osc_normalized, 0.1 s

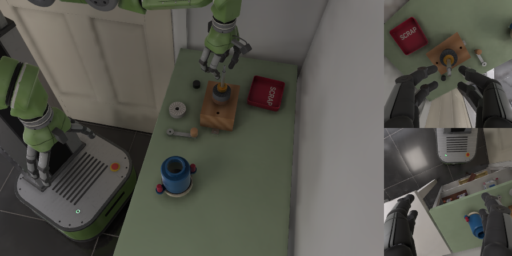R 374 -108 236, 0 0 -100, 0 100 0, 126, tips 18 -74 147, 18 74 147, -18 74 147, -18 -74 147. L 533 350 204, 0 0 -100, -24 -97 0, 40, tips 19 28 146, 18 -28 146, -18 -28 146, -18 28 146. Base. Camera 824 -256 918, -29 45 -84, 85 53 0

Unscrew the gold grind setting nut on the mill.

[0.000, -0.002, 0.000, 0.000, 0.000, 0.000, -1.00, 0.000, 0.000, 0.000, 0.000, 0.000, 0.000, 0.000, 0.000, 0.000, 0.000, 0.000, 0.000, 0.000, -0.005, -0.082, 0.000, 0.000, 0.000, 0.36, 0.000, 0.000, 0.000, 0.000, 0.000, 0.000, 0.000, 0.000, 0.000, 0.000, 0.000, 0.000, 0.000, 0.000, 0.000]
